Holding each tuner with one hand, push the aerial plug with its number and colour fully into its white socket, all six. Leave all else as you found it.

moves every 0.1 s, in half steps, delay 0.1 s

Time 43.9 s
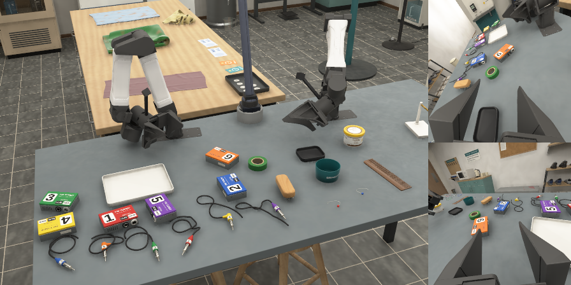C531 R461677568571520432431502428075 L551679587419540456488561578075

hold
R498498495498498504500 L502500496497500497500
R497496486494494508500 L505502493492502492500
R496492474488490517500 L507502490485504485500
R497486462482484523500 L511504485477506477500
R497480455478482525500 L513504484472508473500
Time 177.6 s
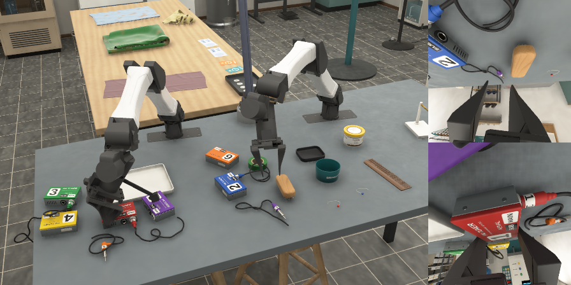C531 R416705495445582488533508406060 L532689517506578438599489496044

R499512497 L501530446490464513500
L501528452491470511500
L501520463494478508500
L502512479497486503500
hold
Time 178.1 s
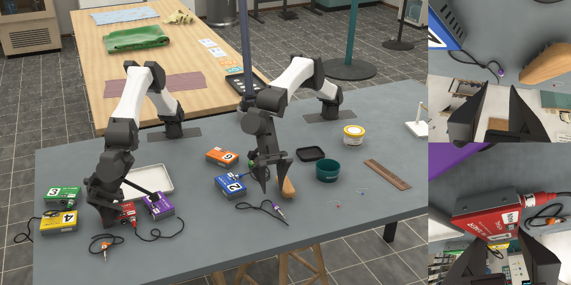C531 R416705495445582488533508406060 L532694506514575435598499520044

L506504496500496500500
hold
hold
R499516497500502500515
R500516500
R509498499
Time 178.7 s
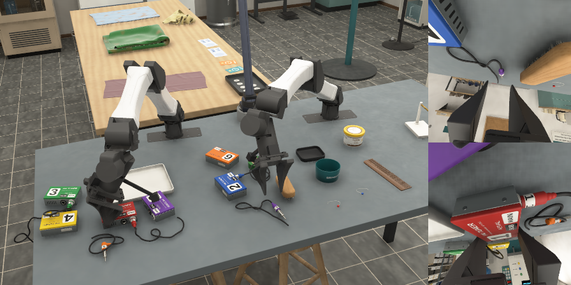C531 R416705495445582488533508406066 L532694506515574435597499522044

R517474501499498502500
R529450504499496502500
R536434507497492501500
R533444510498484499500
R525464513498474499500
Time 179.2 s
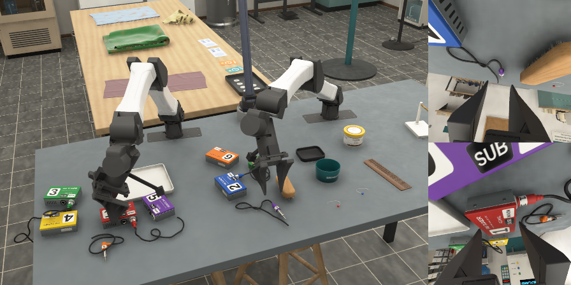C531 R421700496445582487536509407075 L532694506515574435597499522044

R516486518501466498500
R514496519502462496500
R516500518500460496500
R514500517499462497500
R512498518501462498500
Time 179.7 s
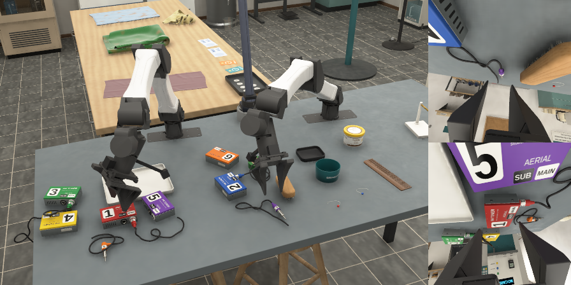C531 R425696500452583472560508420075 L532694506515574435597499522044

R512496518501462498500
R513496521499462497500
R515498522499460497500
R516498520500460496500
R516498518500462496500
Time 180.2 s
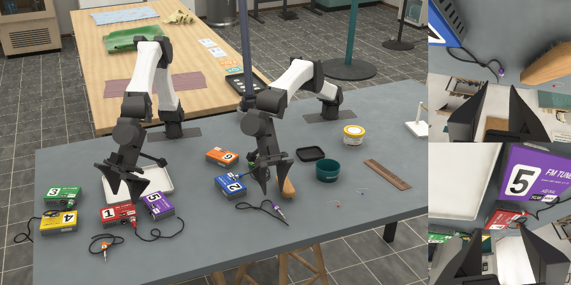C531 R429696504465584458582506444075 L532694506515574435597499522044

R514498517499462497500
R514498519501460498500
R514498519499460497500
R514498519499460497500
R516498520499462497500
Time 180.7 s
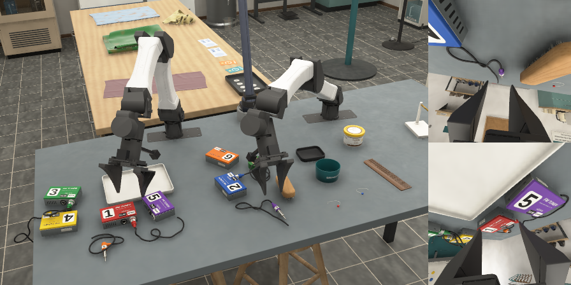C531 R432696508483585450596504474075 L532694506515574435597499522044

R516498518499462497500
R516498520500462496500
R517498522500460496500
R517498522501460498500
R518498523501460498500
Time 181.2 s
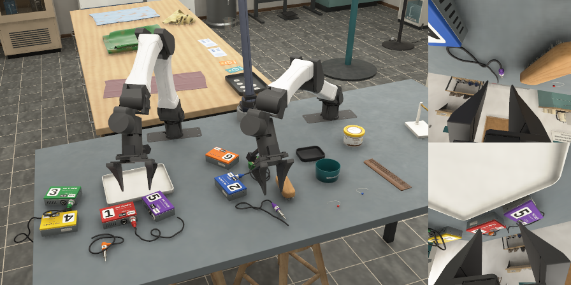C531 R436696513503585447600501507075 L532694506515574435597499522044

R519498521500460496500
R518500523500462496500
R517496522500462496500
R515494522499462497500
R511492515499468497500
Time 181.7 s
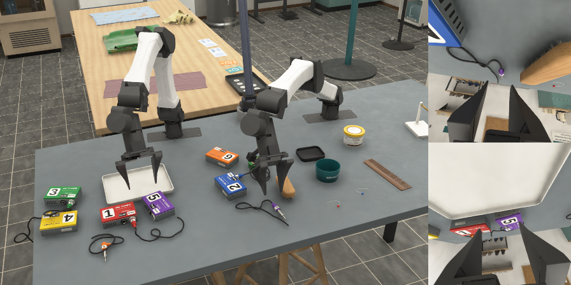C531 R441695518522584451592499539075 L532694506515574435597499522044

R507492509498478499500
R503492503498488499500
hold
hold
hold
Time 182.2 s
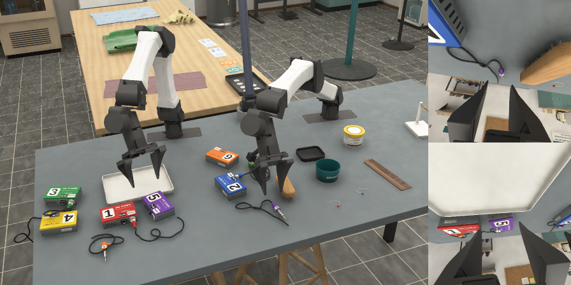C531 R442695520531584455584498554075 L532694506515574435597499522044

hold
R504504495 L504512495500504500486
R510514491 L506520492500508500500
R515528485 L507530490502510501500
R519540480 L506532485500510500500
R521548476 L505532483499508502500
R517548475 L505530483
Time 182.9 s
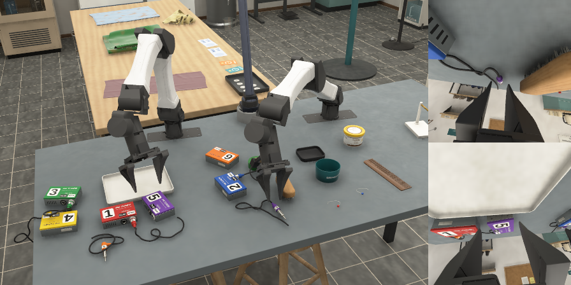C531 R445699517531583454584498554075 L534700504512575435599499517030

R514538478 L503524484500502500500
R507528483 L503522488
R504516491
L502514501
hold
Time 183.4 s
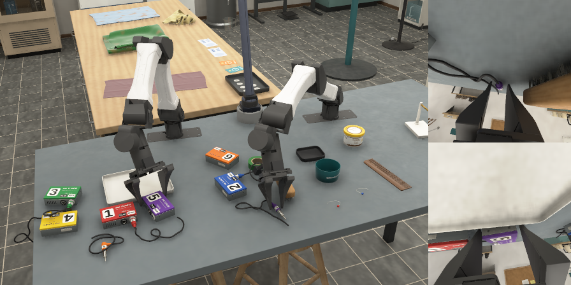C531 R448707513531584455584498554075 L534704500510574434599500515030

hold
R499498493497500501460 L503514499500502500469
R500494489496500500460
R501494492496500500460 L502514501503500499500
R501494494497500501490 L497512503
R501482492496498500490 L500500504502500501500
